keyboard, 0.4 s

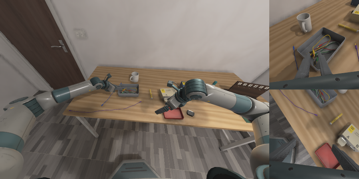R 193 503 344, -22 92 31, 73 -6 68, 128. L -138 585 599, 48 69 54, 74 1 -67, 25. Base. Camera 673, 0 71 70, 100 0 0

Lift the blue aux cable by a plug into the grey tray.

L> a63 r1 s63 q5
